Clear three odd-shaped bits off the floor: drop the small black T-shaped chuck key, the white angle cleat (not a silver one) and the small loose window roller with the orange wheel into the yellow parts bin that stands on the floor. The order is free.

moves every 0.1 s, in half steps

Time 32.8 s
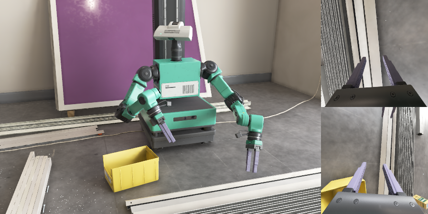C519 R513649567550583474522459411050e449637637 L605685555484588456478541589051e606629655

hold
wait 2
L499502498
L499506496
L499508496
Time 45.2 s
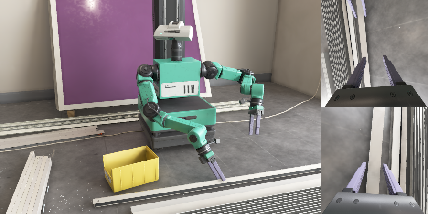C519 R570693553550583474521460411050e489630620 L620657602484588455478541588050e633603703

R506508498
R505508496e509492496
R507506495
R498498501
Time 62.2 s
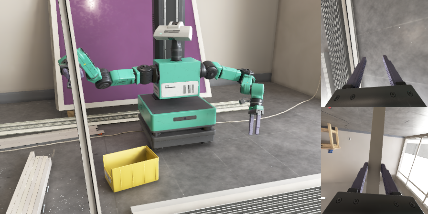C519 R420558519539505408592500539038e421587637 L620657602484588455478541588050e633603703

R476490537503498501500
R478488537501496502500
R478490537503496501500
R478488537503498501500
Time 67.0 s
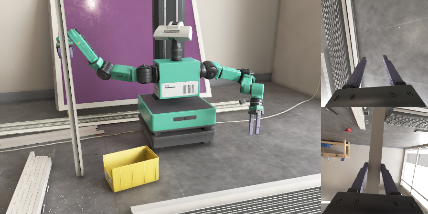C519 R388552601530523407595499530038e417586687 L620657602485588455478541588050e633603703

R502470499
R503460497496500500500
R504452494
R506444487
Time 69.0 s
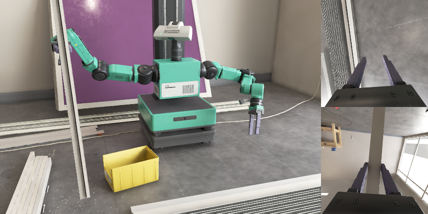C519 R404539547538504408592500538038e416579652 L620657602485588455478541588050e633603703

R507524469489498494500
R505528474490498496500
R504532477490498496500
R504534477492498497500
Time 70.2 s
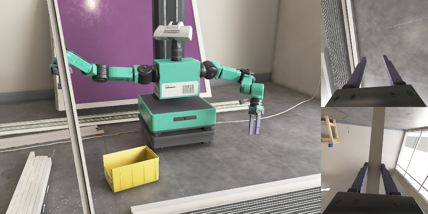C519 R406557533541494409591500541038e416583650 L620657602485588455478541588050e633603703

hold
hold
hold
R503492501500500500500
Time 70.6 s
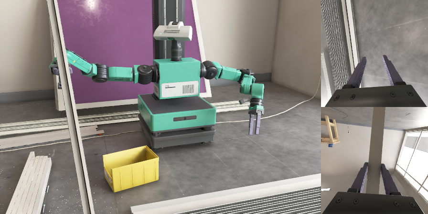C519 R406557533541493409591500541038e416583650 L620657602485588455478541588050e633603703

R501492502
hold
hold
R503502497
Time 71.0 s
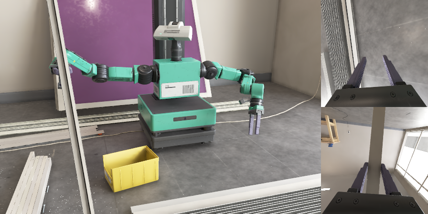C519 R406557533541493409591500541038e416583650 L620657602485588455478541588050e633603703

R506510493501498502500
R506516489
R507516491503500501500
R505512491
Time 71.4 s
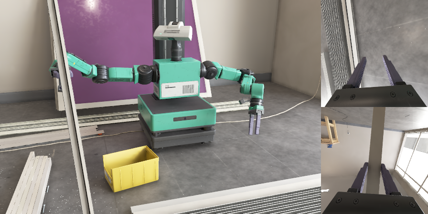C519 R407561531541494409591500541038e417583648 L620657602485588455478541588050e633603703

R505510496504500500500
R501498504
R497488510501500502500
R494484513503500501500
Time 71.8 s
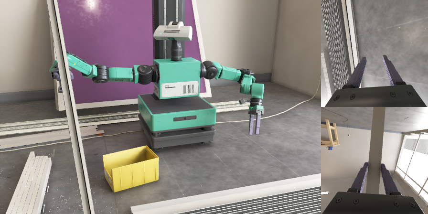C519 R407562531541498409591499541038e417583648 L620657602485588455478541588050e633603703

R497482514503500503500
R497480514503502503500
R496478517503502503500
R496478517503502503500
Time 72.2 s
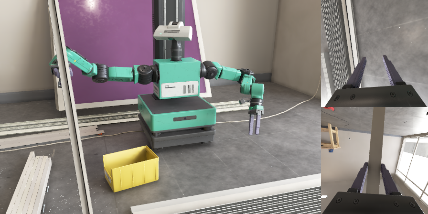C519 R406560534541504409591499541038e416582650 L620657602485588455478541588050e633603703

R497478514503502503500
R498478512503502503500
R501478513505502502500
R502478510505502502500
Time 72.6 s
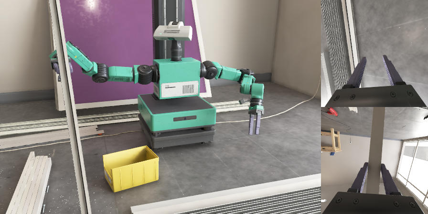C519 R406557537539511409592499539038e416582650 L620657602485588455478541588050e633603703

R502478510503502503500
R501480508503502503500
R499480509505504502500
R501482508505504502500
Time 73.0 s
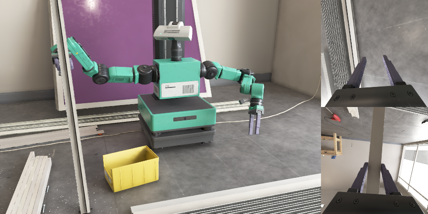C519 R406554539537518409593499537038e417583647 L620657602485588455478541588050e633603703

R500482511503504503500
R495486515501502502500
R494488522498502501500
R494492524
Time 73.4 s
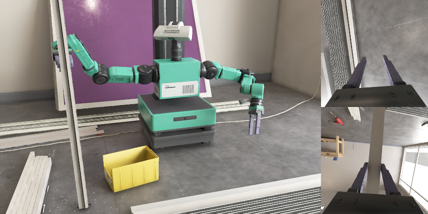C519 R405552542535520408594500535038e417582649 L620657602485588455478541589050e633603703

R494494524503502501500
R498496516
hold
hold
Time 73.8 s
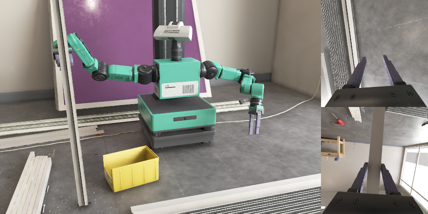C519 R404552545534521408594499534038e416580653 L620657602485588455478541588050e633603703

hold
hold
R498496507
R497496514503502501500
R494494524
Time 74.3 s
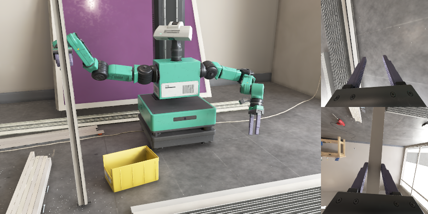C519 R404552546533522408594499534038e416580655 L620657602485588455478541588050e633603703

R494494533503502503500
R490496540
R490496545501504502500
R488496550
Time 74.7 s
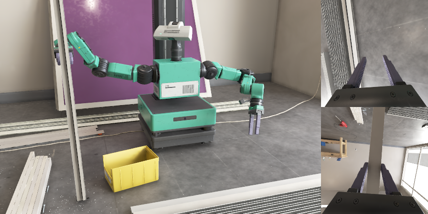C519 R401552555531522407595500531038e415577664 L620657602485588455478541588050e633603703

R488494556503504501500e502488555
R489494558503506501500
R490496556500508500500
R492496555500506500500
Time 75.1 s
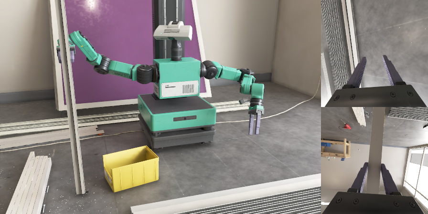C519 R399552567526522406596500527038e416576676 L620657602484588455478541588050e633603703

R491496558500506500500
R492496557503506501500
R492496555501506502500
R492496557500504500500
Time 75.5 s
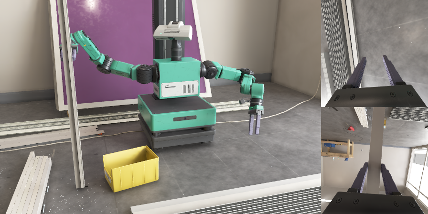C519 R397552579522522405597500522038e418577687 L620657602484588455478541588050e633603703

R492494557500506500500
R494494556502506499500e510518530
R496494555501506502500e508528527
R495496553498506501500e507534523
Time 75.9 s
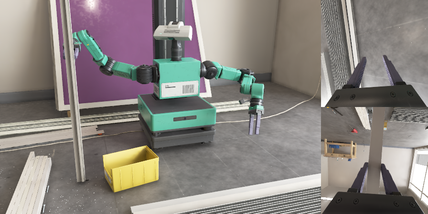C519 R396551591517523404598500518038e421582694 L620657602484588455478541588050e633603703

R496496551498506501500e508538520
R497496546500504500500e504536509
R498496539500504500500e502532506
R499496530e502524506
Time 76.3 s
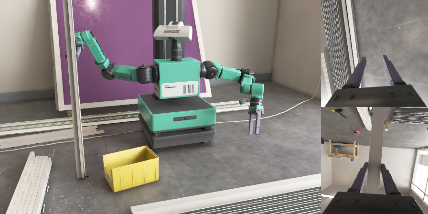C519 R395551600513523404599500514038e422589697 L620657602484588455478541588050e633603703

R499496524498502501500e502518506
R501496513498502501500e501510502 Le500500500
hold
R502496499500500500500
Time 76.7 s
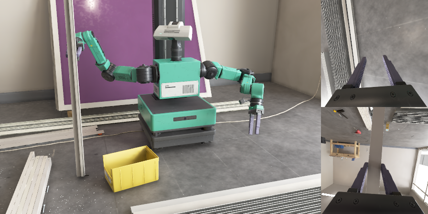C519 R395551602512523403599500513038e422591698 L620657602485588455478541588050e633603703

R501496502
hold
hold
hold
R499482498e492500484
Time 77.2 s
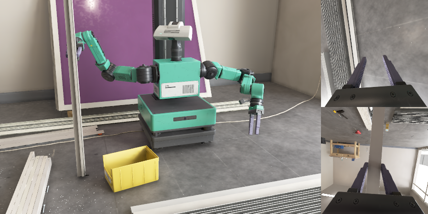C519 R395551602513523404599500513038e422591698 L620657602485588455478541588050e633603703

R498468494e483494468
R497456493497500499500e483484468
R496452489495498498500
R494456485493494498500
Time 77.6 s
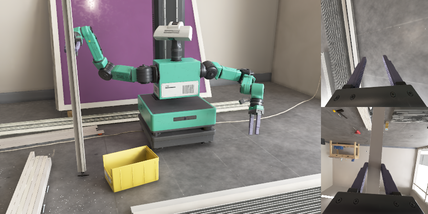C519 R394544600514524404599498514038e419587691 L620657602484588455478541588050e633603703

R491468482490492497500
R488482481488488498500
R486492480486486497500
R484500476488484496500
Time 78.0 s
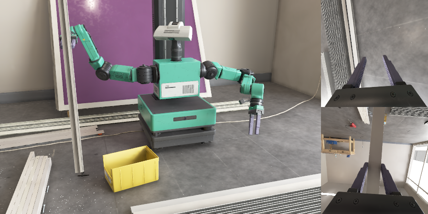C519 R391540596523516404597499523038e416587684 L620657602485588455478541588050e633603703

R483502472490484496500
R485506467491484495500
R487506462490486496500
R490510459490490496500
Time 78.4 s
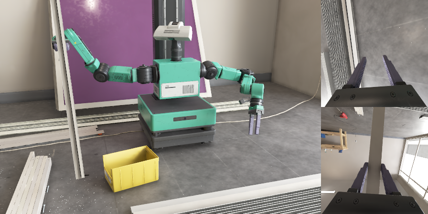C519 R388542588535506406594498535038e414587674 L620657602485588455478541588050e633603703

R493512455490492497500
R499512453492494497500
R502512452494496496500
R507512448494498496500
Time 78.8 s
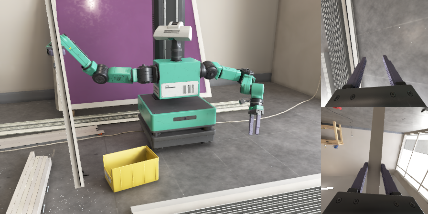C519 R386545578539498408592499539038e414588668 L620657602485588455478541588050e633603703

R512512444495500498500
R517510440495502498500
R522508437
R528506431499502498500
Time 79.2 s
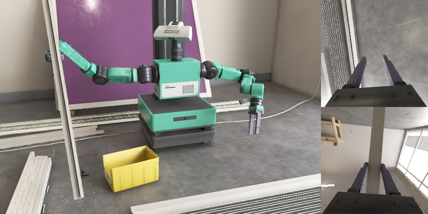C519 R389549564538493408592499538038e414588664 L620657602485588455478541588050e633603703

R534502424499504498500
R539496420500504500500
R542494417503506501500
R547492412501508502500
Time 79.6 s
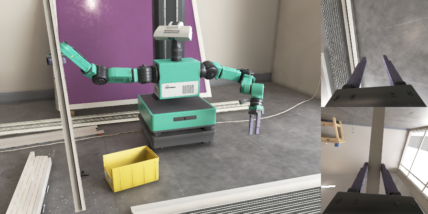C519 R397550546535494407594498535038e415586656 L620657602485588455478541588050e633603703

R551490411498508501500
R553490412500510500500
R555488411502514499500
R560486412497516499500
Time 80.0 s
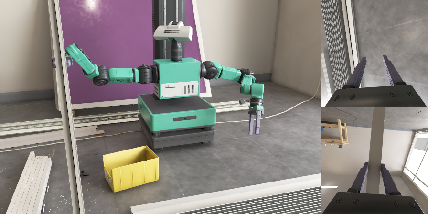C519 R407549526527496404596498527038e418585645 L620657602485588455478541589050e633603703

R562488413497518499500
R565490418500520500500
R565492425498522501500
R565492436494522500500
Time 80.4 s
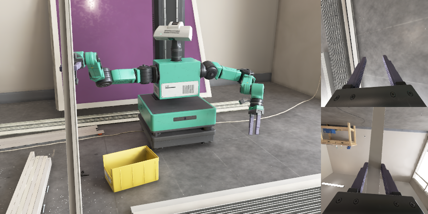C519 R420549507512497401599499512038e424585632 L620657602485588455478541589050e633603703

R567498446491522499500
R563506453494522500500
R561508459496520500500
R554508463496520500500
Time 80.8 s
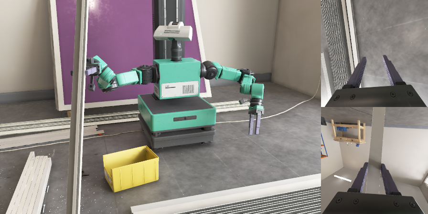C519 R433551495495493400600500495038e433590621 L620657602485588455478541589050e633603703

R550508469496518500500
R543510472497516499500
R536510473497512499500
R530516477499508498500
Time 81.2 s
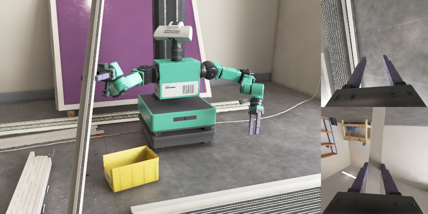C519 R442554488482489402598499482038e445594612 L620657602485588455478541589050e633603703

R521522483500506500500
R509522490500504500500
R502518495502502499500
R500508500
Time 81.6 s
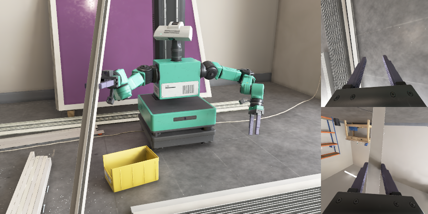C519 R445560485479490403598499479038e450596610 L620657602485588455478541589050e633603703

hold
hold
hold
hold
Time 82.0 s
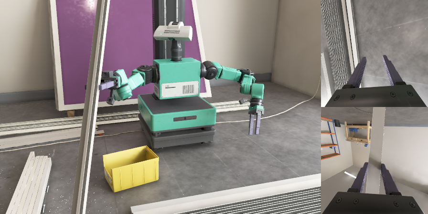C519 R445561485479491403598499479038e450596610 L620657602484588455478541589050e633603703

hold
R498504501494500502500
R497520497
R498524494
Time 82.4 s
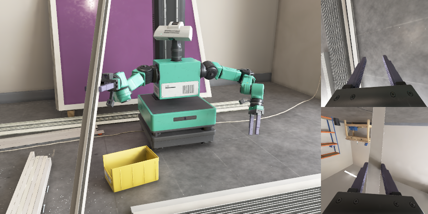C519 R444563485479488403598499479038e450598610 L620657602484588455478541589050e633603703

R499518496503498501500
R497514499
R496508501
R493498505498498501500
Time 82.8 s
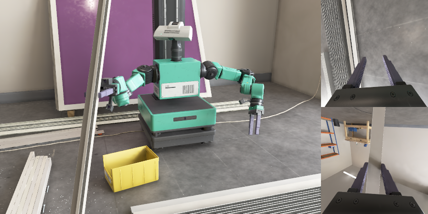C519 R444567484480489403598500480038e450599610 L620657602484588455478541588050e633603703

R489494504504494499500
R485486506502492499500
R482484509500492500500
R481484512500490500500
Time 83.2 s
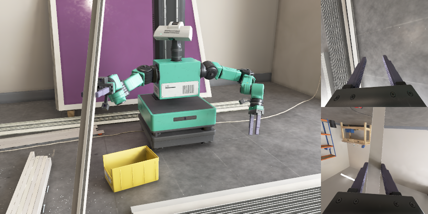C519 R441567485486493401599500486038e446597612 L620657602484588455478541589050e633603703

R477484513500490500500
R474484515498488501500
R471484518499484503500
R466484524501484502500
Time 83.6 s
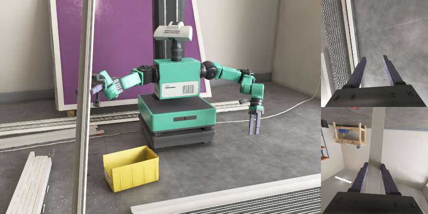C519 R436565488496494400600500496038e438593617 L620657602484588455478541588050e633603703

R464486529500484500500
R463486532498484501500
R461486533499486503500e464452540 Le500498500
R465488531501490502500e472448537
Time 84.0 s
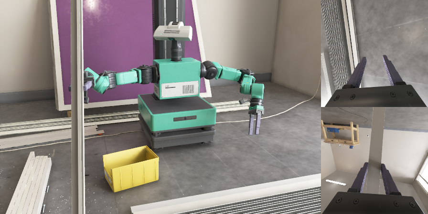C519 R428564494509495401600500509038e429585625 L620657602484588455478541588050e633603703

R462490530503494501500e479460534
R471488529503492501500
R478486530503490501500
R482484531503490501500
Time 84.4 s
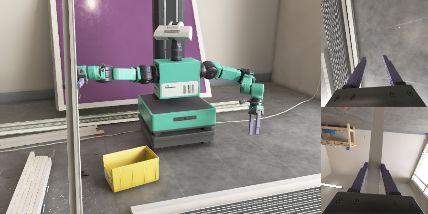C519 R422563501516498401599500516038e425580632 L619657602484588455478541588050e633603703

R480482532503494501500
R481482533503494501500
R481482533500494500500
R480482532500494500500
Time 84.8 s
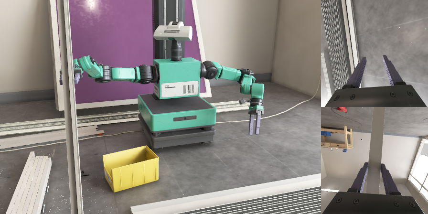C519 R417561508521503402598500521038e422581635 L620657602484588455478541588050e633603703

R480482532503496501500
R481486533503496501500
R482486535500496500500
R482486535500494500500
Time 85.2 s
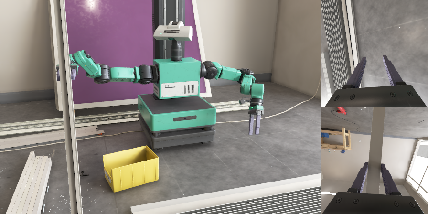C519 R413559515524506403597500524038e421582639 L620657602484588455478541588050e633603703

R482486535502494499500
R482486537500496500500
R481488538500496500500
R481488538501496502500
